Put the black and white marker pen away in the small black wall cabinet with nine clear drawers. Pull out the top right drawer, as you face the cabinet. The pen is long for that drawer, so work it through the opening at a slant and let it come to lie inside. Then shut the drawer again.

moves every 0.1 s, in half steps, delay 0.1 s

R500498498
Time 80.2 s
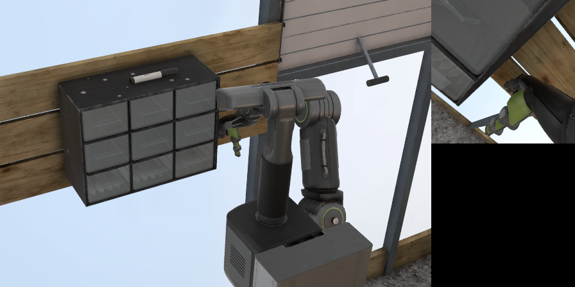C533 R520783697500600500450500587083t516498613i525600610m507602614r489602610l471598591e567704614

Ri499500500m500499500
Ri497500500m499483499r499492502l500498501
Ri495500500m499459487r498467499l501481506
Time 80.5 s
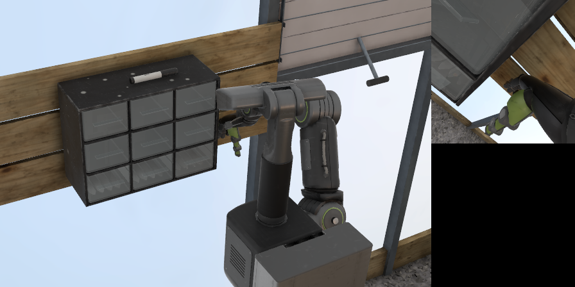C533 R520783697500600500450500587083t516498613i524600610m506597615r488600611l471597591e567704614

R497498497i494500499m500453466r499447479l502457498
Ri495500499m500470463r500456457l503451476
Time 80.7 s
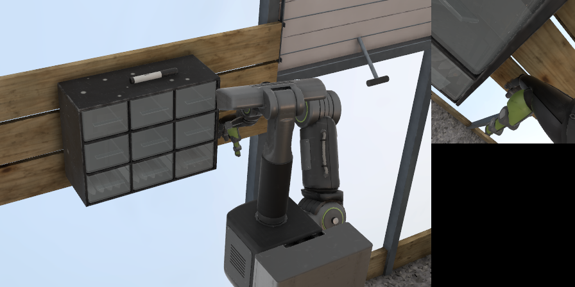C533 R520783697500600500450500587066t516498613i520600609m505561600r487566608l471575597e567704614

Rm501489472r501480457l503469463
Rm501497489l501491472
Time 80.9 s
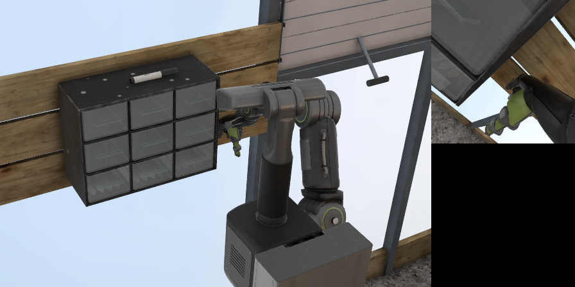C533 R520783697500600500450500587061t516498613i518600609m506551577r487545573l474544572e567704614

Rm500498495r501501491l500500489
Rm500500497l500500496
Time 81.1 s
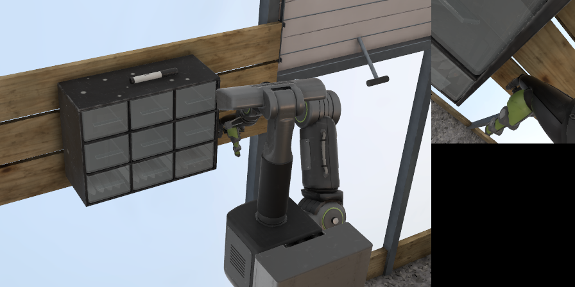C533 R520783697500600500450500587060t516498613i517600609m506550573r488546565l474544561e567704614

Rm500500498r500500499l500499497e509502502
Re521504509
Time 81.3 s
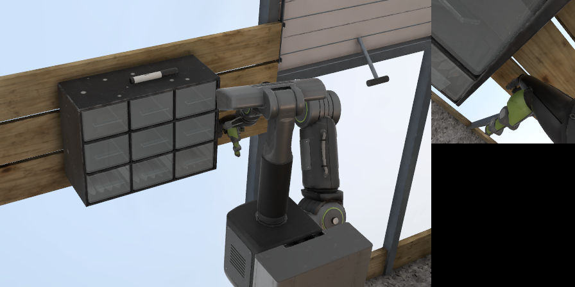C533 R520783697500600500450500587061t516498613i517600609m506550571r488546564l474544559e567704614

Re530506513
Re534510514
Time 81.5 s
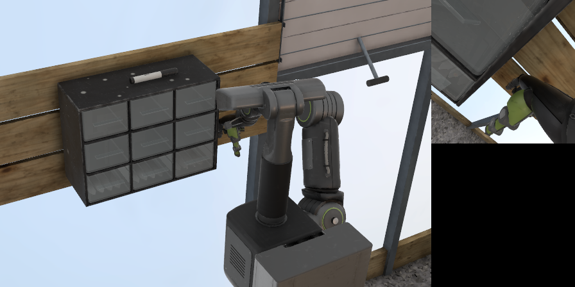C533 R520783697500600500450500587061t516498613i517600609m506550571r488546564l474544558e570705615

Re534512514
Re534514514
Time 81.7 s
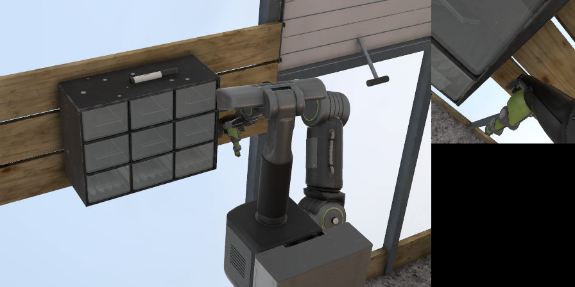C533 R520783697500600500450500587061t516498613i517600609m506550571r488546564l474543558e574706617

Re537516515
Re539520517
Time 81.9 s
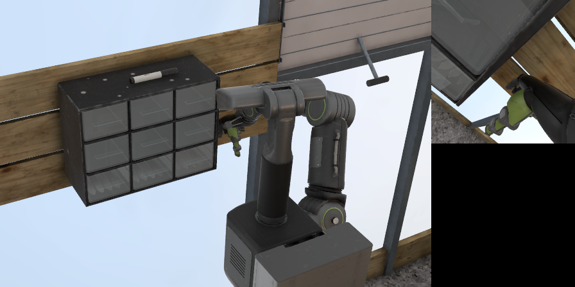C533 R520783697500600500450500587061t516498613i517600609m506550571r488546564l474543558e578708618

Re540524519
Re540528521
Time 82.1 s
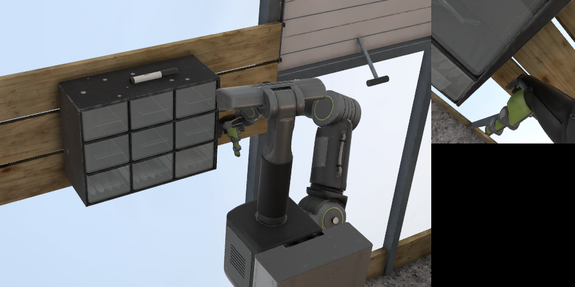C533 R520783697500600500450500587061t516498613i517600609m506550571r488546564l474543558e582710620

Re540532521
Re538538521
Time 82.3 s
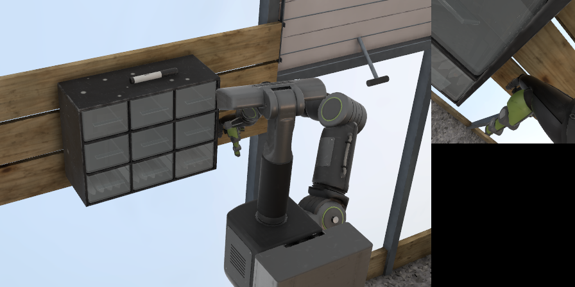C533 R520783697500600500450500587061t516498613i517600609m506550571r488546564l474543558e586714623

Re538542521
Re536546522
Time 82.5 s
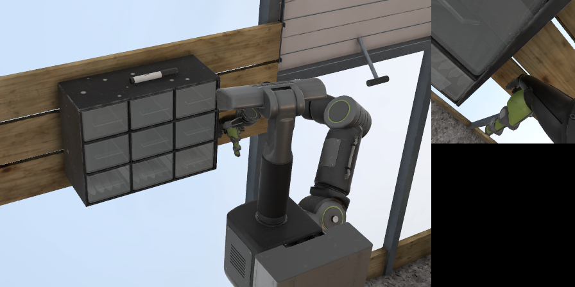C533 R520783697500600500450500587061t516498613i517600609m506550571r488546564l474543558e590718625

Re532546521
R499500496e528548520
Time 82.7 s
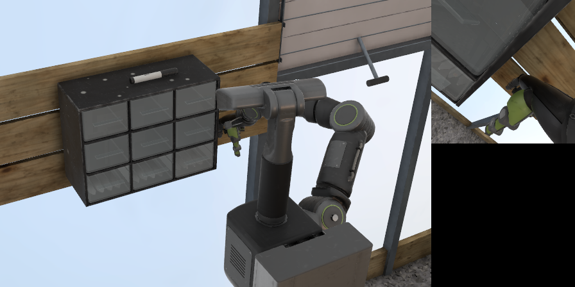C533 R520783697500600500450500587061t516498613i517600609m506550571r488546564l474543558e593723627

Re525550518
Re521550517
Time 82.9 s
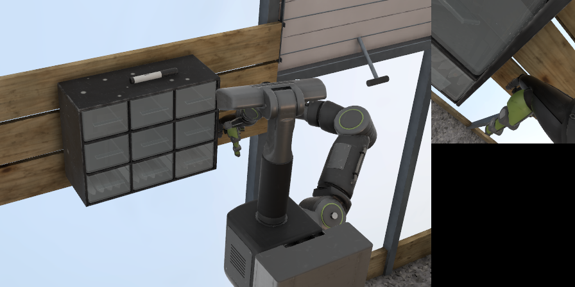C533 R520783697500600500450500587061t516498613i517600609m506550571r488546564l474543558e596728629

Re517548516
Re512546514
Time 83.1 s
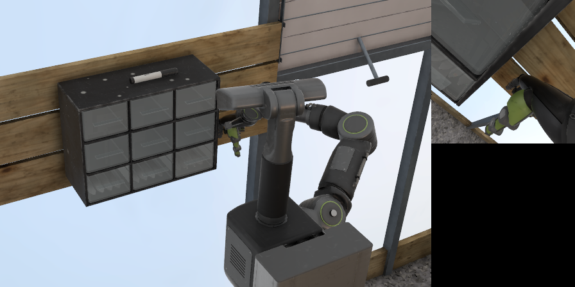C533 R520783697500600500450500587061t516498613i517600609m506550571r488546564l474543558e598733631

Re509544512
Re507542511
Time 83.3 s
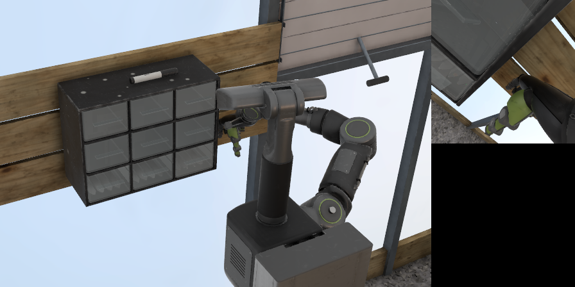C533 R520783697500600500450500587061t516498613i517600609m506550571r488546564l474543558e599738632

Re506540509
Re500540510
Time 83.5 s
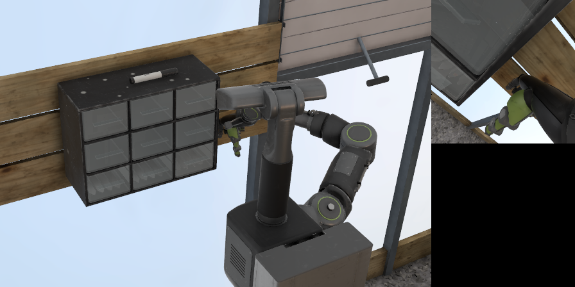C533 R520783697500600500450500587061t516498613i517600609m506550571r488546564l474543558e599742633

R499496496t500504500i500497501e503534505
R504492491505496503500t500509500i499492503e516522496
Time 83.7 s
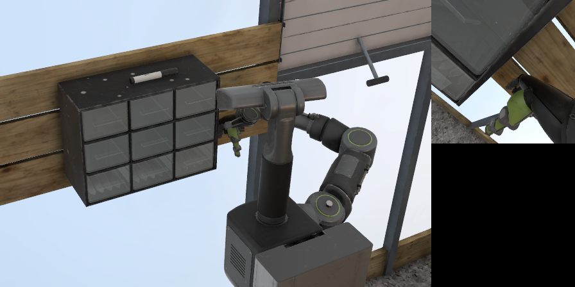C533 R520783697500600500450500587059t516499613i517599609m506550571r488546564l474543558e600746634

R509486479510492506500t500512500i499490503
R516478465517486510500t500511500
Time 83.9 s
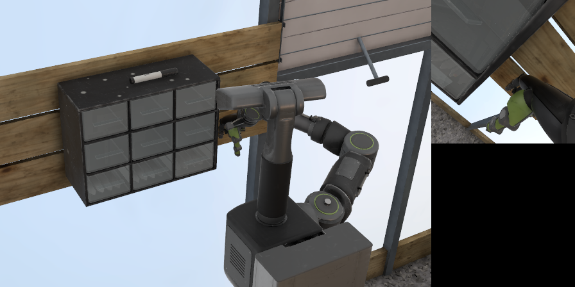C533 R521781695497600505447495585047t516508614i516592611m506550571r488546564l474543558e603747632

R524470455520480515500t500511500i500492502
R526466448523478517500t500510500i501489502
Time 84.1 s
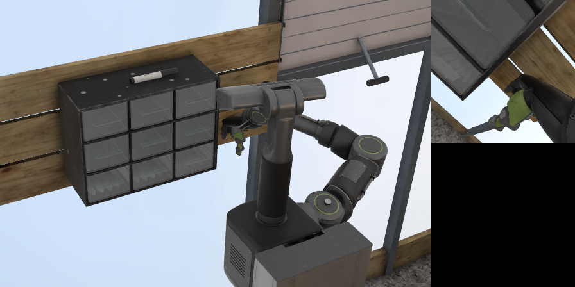C533 R524778690490599512441484580038t516514614i517588612m506550571r488546564l474543558e609749628

R526466448525476516500t500509500i501489502
R526466448525476516500t500507500i501490501
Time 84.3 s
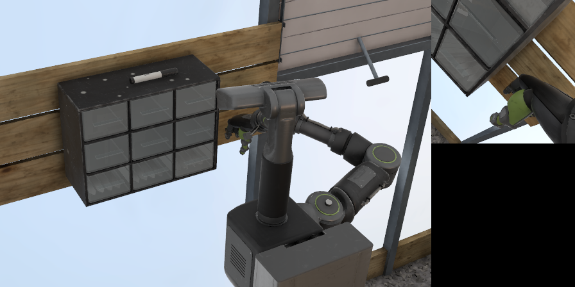C533 R526775686485597519437476574031t516518614i517582613m506550571r488546564l474543558e616751622

R526466448525476516500t500507500i501490500
R522464449525476516500t500508500i500495500
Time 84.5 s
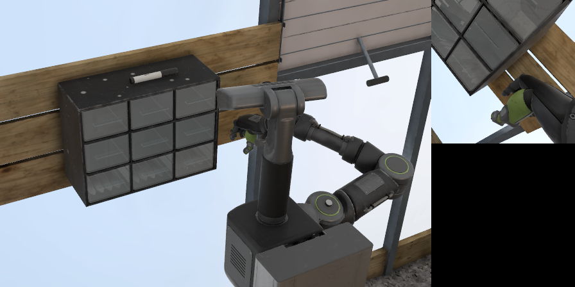C533 R529772681478594526433465566024t516522614i518575613m506550571r488546564l474543558e622755615

R517462452525476516500t500504499i500494500m500500499r500500499
R506458459525476518500t500499500i499502500m500500499
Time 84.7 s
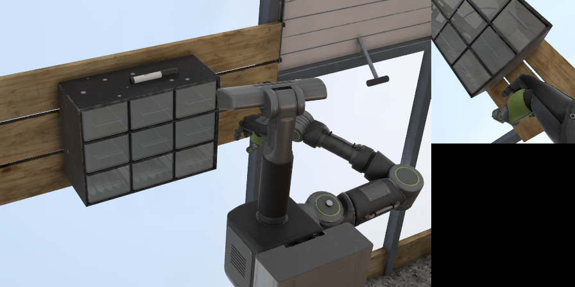C533 R531768676470589533430456556019t516526613i518573613m506550571r488546564l474543558e626758608

R493452465525476518500t500501500i499500500
R482450469523476517500t502516496i502487498m500500499r500500499l500501499
